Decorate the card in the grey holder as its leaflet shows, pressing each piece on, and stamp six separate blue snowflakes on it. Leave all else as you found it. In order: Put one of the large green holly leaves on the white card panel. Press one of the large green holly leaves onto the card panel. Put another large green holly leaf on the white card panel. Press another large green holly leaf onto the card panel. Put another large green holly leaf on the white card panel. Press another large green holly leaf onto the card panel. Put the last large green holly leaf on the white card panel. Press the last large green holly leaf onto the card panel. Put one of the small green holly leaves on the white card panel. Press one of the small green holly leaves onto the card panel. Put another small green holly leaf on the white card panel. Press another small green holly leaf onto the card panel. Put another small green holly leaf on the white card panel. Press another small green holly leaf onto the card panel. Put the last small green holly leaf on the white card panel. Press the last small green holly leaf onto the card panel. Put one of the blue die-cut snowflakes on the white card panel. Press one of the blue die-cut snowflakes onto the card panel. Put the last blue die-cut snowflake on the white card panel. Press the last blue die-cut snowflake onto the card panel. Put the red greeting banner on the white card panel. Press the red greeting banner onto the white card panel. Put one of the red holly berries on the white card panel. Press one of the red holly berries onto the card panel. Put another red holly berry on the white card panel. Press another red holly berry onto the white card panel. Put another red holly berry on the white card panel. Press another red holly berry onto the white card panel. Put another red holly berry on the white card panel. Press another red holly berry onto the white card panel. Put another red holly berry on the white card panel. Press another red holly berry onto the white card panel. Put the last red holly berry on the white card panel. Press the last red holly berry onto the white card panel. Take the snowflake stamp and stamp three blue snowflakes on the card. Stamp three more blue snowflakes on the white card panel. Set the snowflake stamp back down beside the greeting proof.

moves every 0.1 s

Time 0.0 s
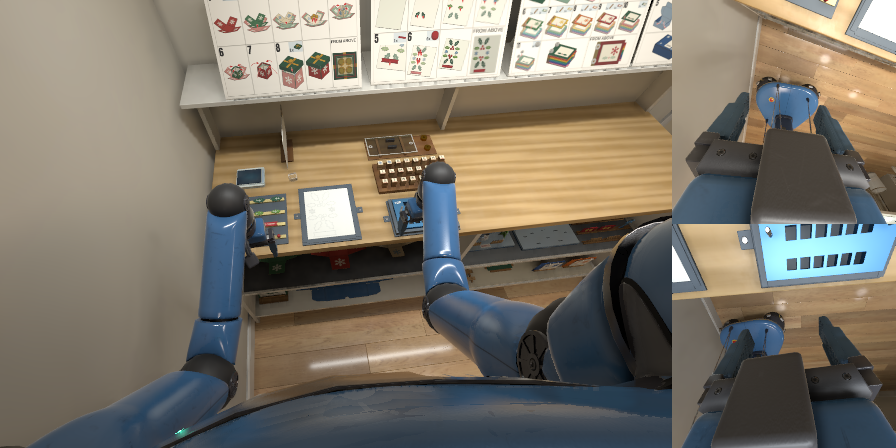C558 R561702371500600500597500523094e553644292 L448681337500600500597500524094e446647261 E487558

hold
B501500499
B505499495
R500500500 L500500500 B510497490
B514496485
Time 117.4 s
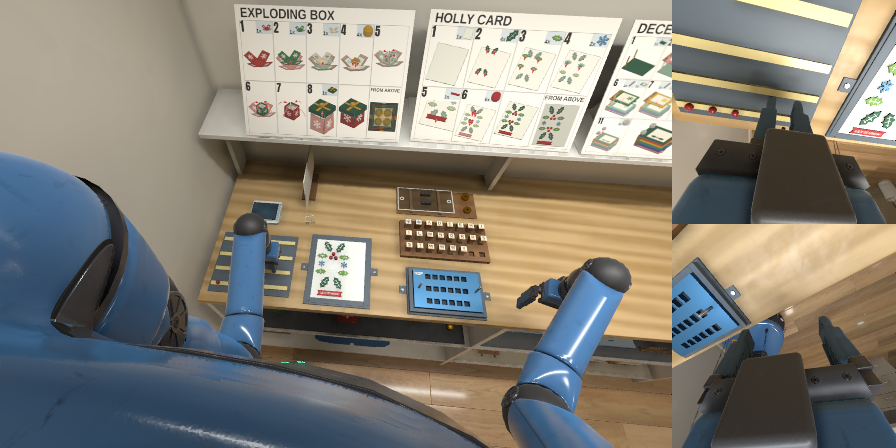C558 R632703309500600500592500462094e579644249 L447719344501600500600499492023e455652265 E523558

L453505481
L462505484
L473505489
L485503494
hold
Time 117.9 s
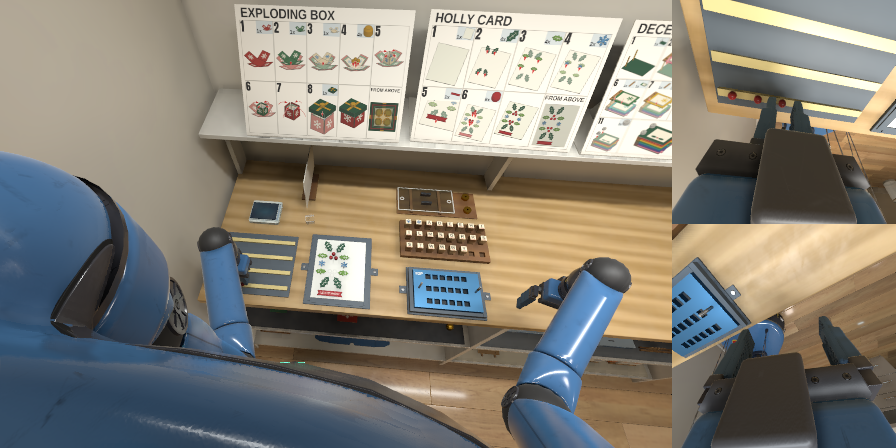C558 R632702309500600500592500462094e580644249 L429721337501600500600499492023e456652262 E523558

hold
hold
L500505500
L500511500
L500510500
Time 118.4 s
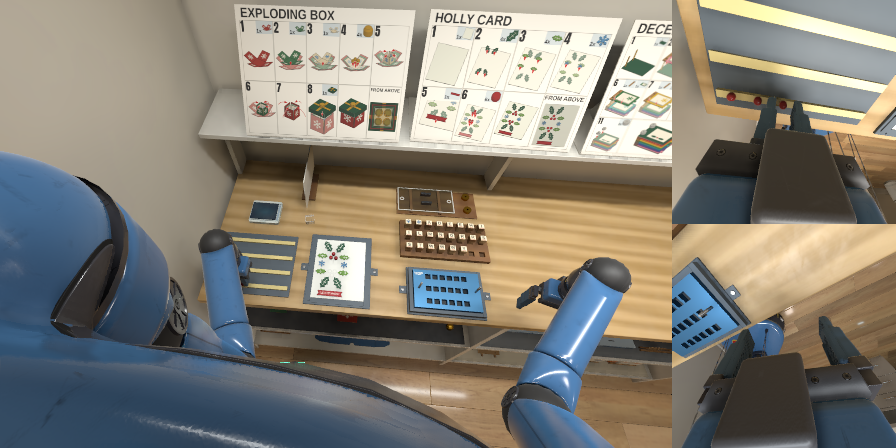C558 R632703309500600500592500462094e579644249 L429724336500600500600500492023e456652262 E523558

L500506500
L500503500
hold
hold
L500500500500500501487
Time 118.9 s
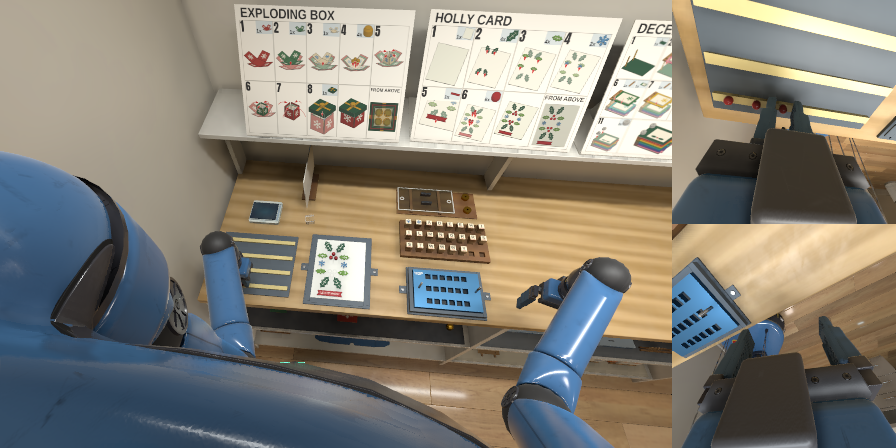C558 R632703309500600500592500462094e579644249 L429726337500600500600500492023e455652263 E523558

hold
hold
hold
hold
hold
L500493500
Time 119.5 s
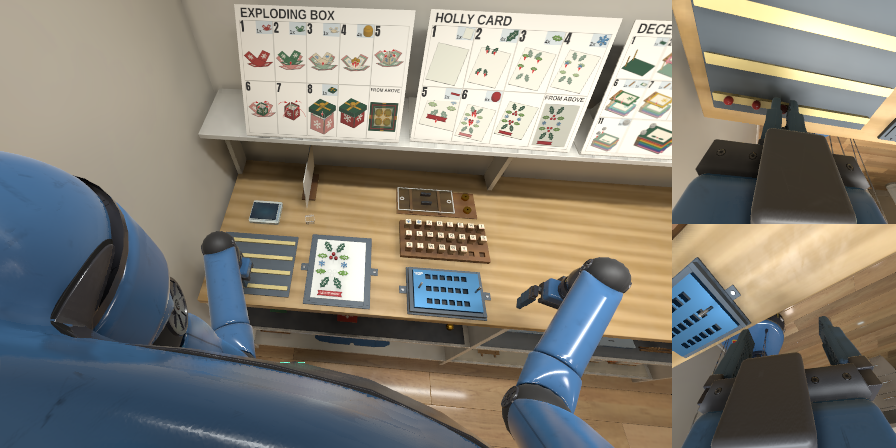C558 R632703309500600500592500462094e579644249 L429725336499600500600501492011e456652262 E523558

L502487500
L512488501
L525491503
L538493505
L547494505
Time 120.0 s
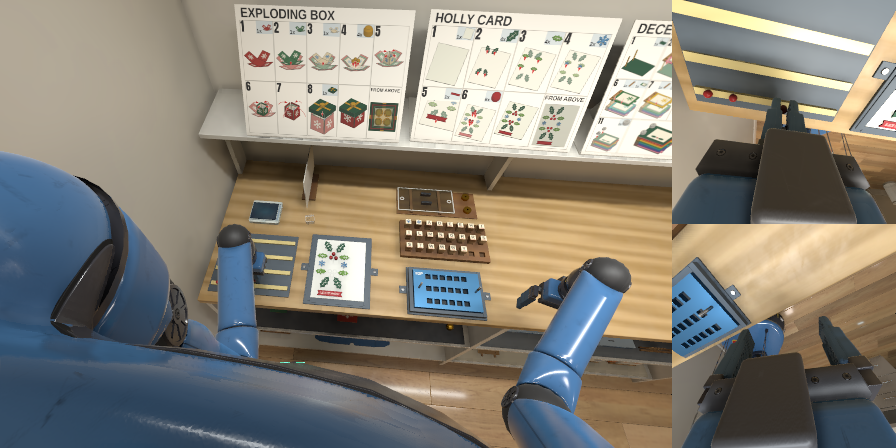C558 R632702309500600500592500462094e579644249 L442720338499600500600501492011e456652260 E523558

L549496505
L549498506500500499500
L550500507
L550501506
L550501506
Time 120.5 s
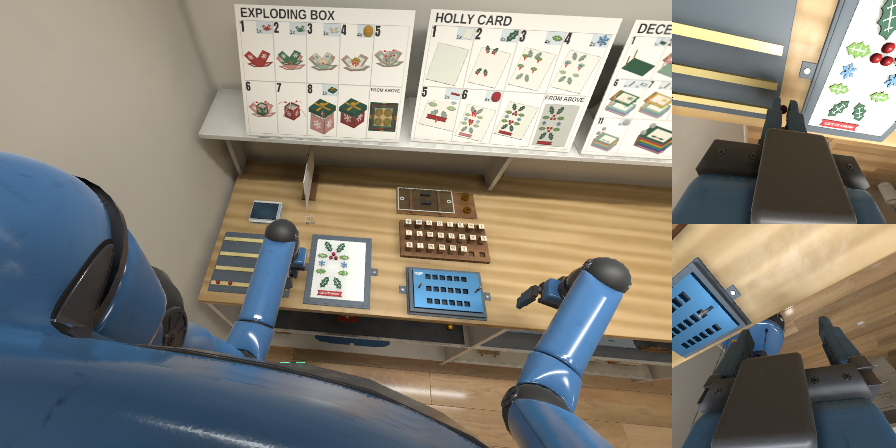C558 R632702309500600500592500462094e579644249 L470719342499600500600501492011e456652263 E523558

L550502506
L549505506
L548507506
L540507505
L528506504
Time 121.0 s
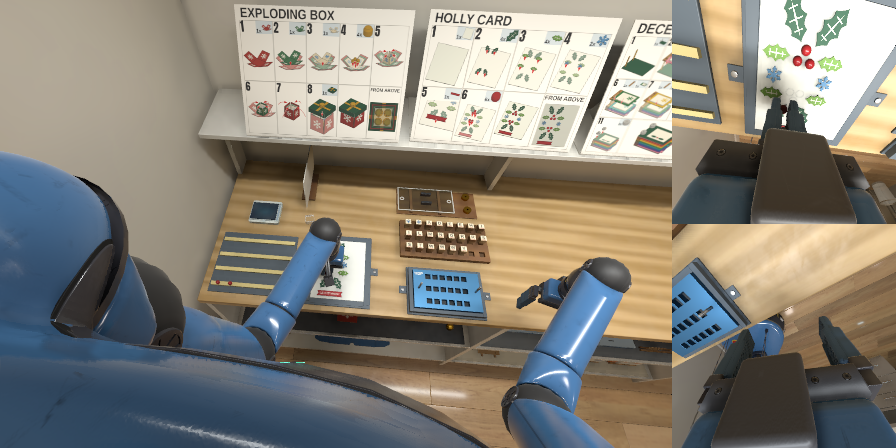C558 R632703309500600500592500462094e579644249 L494723344499600500600501492011e460651273 E523558

L514504503
L504501501
hold
hold
L500505499
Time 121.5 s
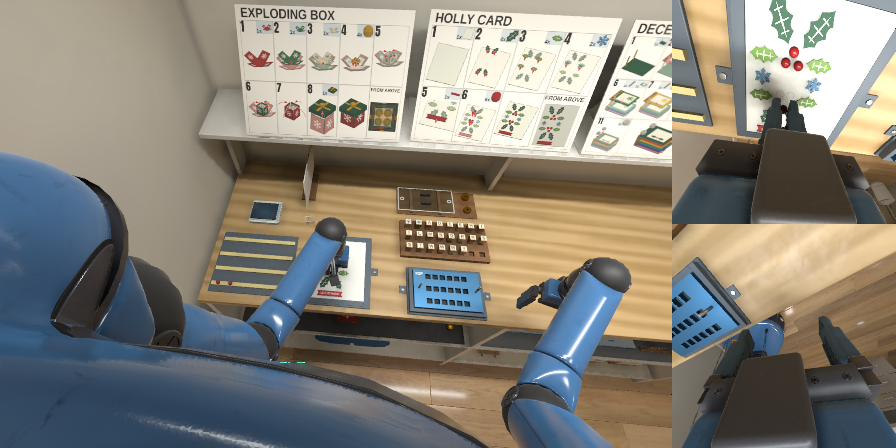C558 R632702309500600500592500462094e580644249 L497723345500600500600500492011e462651275 E523558

L500509499
L500507500
L500504500500500499506
L500502500
hold
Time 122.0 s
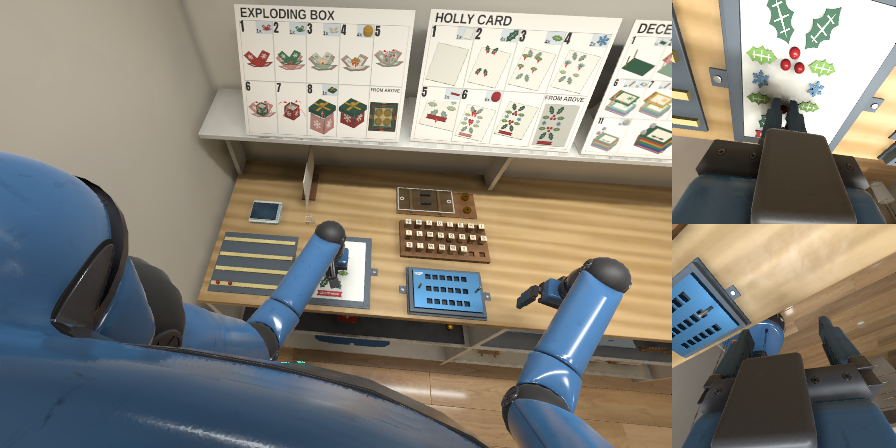C558 R632703309500600500592500462094e579644249 L497726345500600500600500492011e462651275 E523558

hold
hold
hold
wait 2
L500496500
L499492500
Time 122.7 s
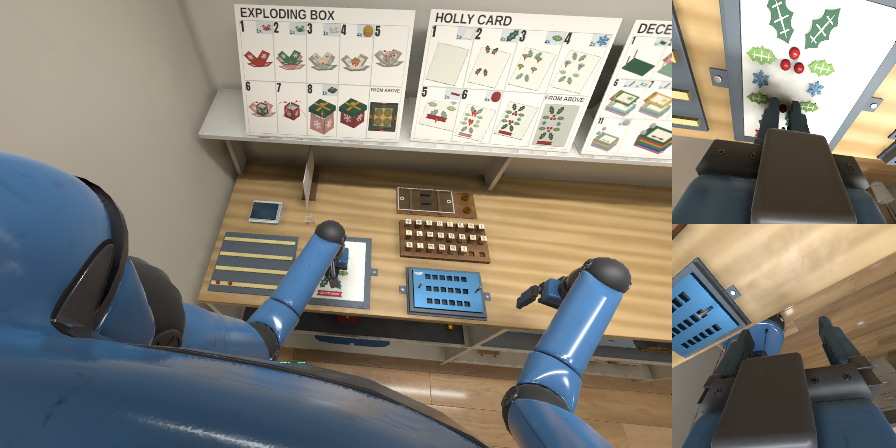C558 R632703309500600500592500462094e579644249 L497726345501600500600499492017e462651275 E523558

L493495500
L488500500
L491505500
L497506500
L500504500
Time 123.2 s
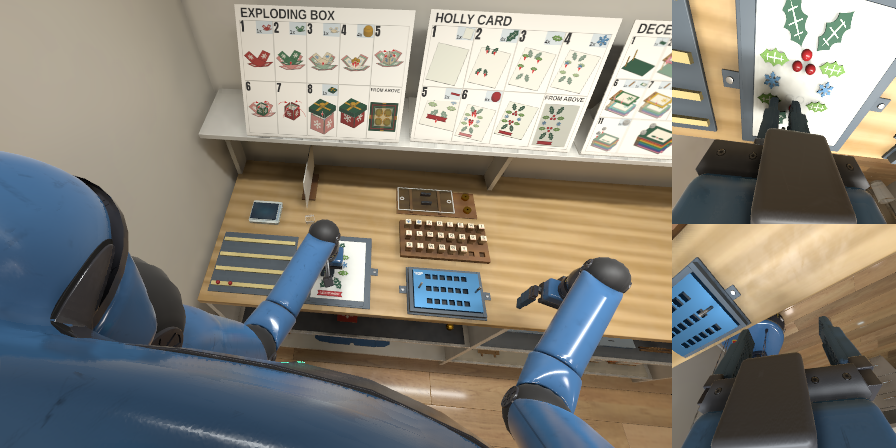C558 R632702309500600500592500462094e580644249 L493726345501600500600499492017e461651274 E523558

hold
hold
hold
L500496500
L498489500500501501506
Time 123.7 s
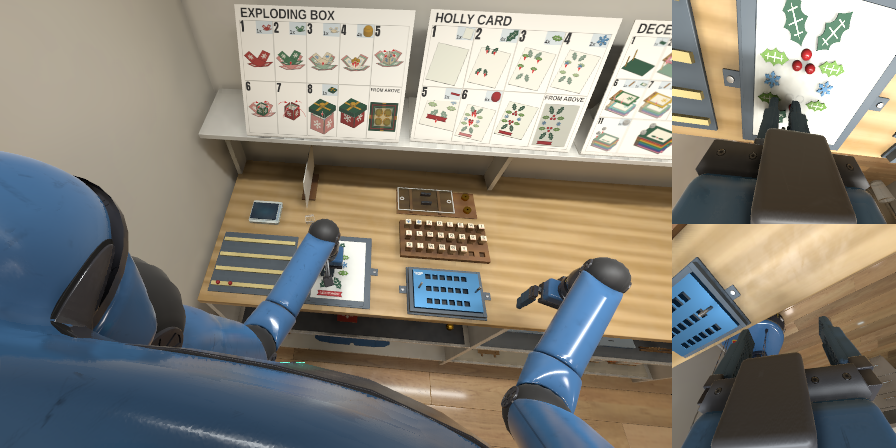C558 R632703309500600500592500462094e579644249 L493724345500600500600499492017e461651274 E523558

L488488499
L476491497500502500500
L465493496500503500500
L457494496500503500500
L454495496500503500500
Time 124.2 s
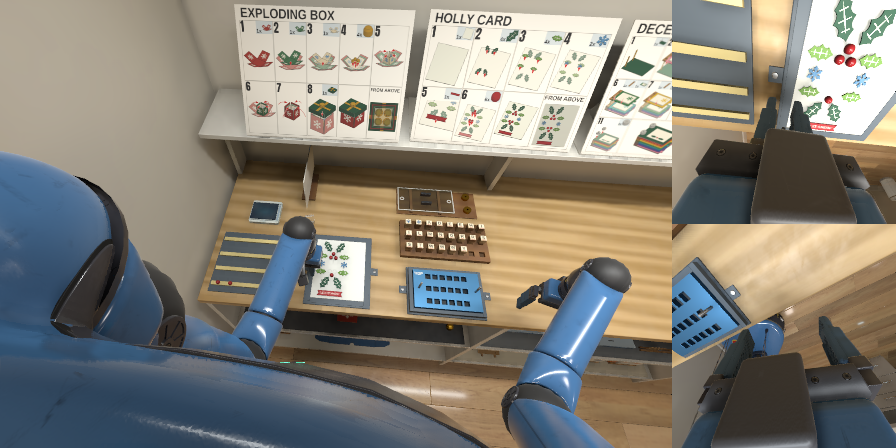C558 R632702309500600500592500462094e579644249 L476720344501600500599499487023e457652268 E523558

L453497496500503500500
L454499496500503501500
L454499496500503501500
L454499496500503501500
L453499496500503501500
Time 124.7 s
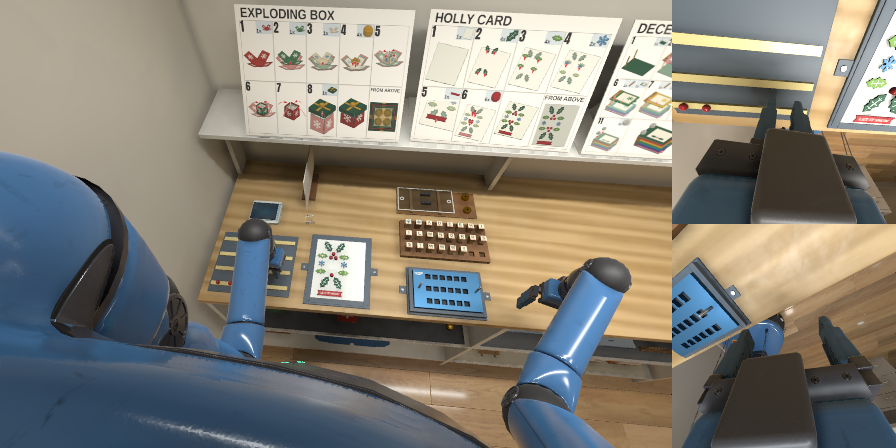C558 R632703309500600500592500462094e579644249 L450719341501600500598499481023e455652262 E523558

L453500496500503501500
L454501496500503501500
L454503496500503501500
L455504497500503501500
L463504497
